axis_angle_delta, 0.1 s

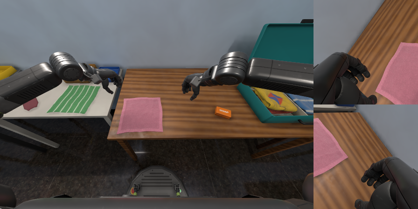R 453 -153 222, 0 0 -100, 91 41 0, 36, tips 15 21 124, 21 72 126, 4 73 126, -12 73 122, -27 75 109. L 507 219 212, 8 -5 -100, -86 51 -9, 37, tips 15 -21 124, 21 -72 125, 4 -73 125, -13 -73 122, -28 -76 110. Base. Head 0 48. Camera 102 1 588, 62 0 -78, 0 -100 0

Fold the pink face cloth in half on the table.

right position: 0.0 0.1 0.0; gripper: 3.6; thumb: 0.0 0.0 0.0; index: 0.0 0.0 0.0; middle: 0.0 -0.1 0.0; ring: 0.0 0.0 0.0; little: 0.0 -0.1 0.0
left position: 0.0 0.1 0.0; rotation: 1.00 -0.09 0.00 0.1; gripper: 3.7; thumb: 0.0 0.0 0.0; index: 0.0 0.0 0.0; middle: 0.0 0.0 0.0; ring: 0.0 0.0 0.0; little: 0.0 -0.1 0.0
base: -0.2 3.6 0.0
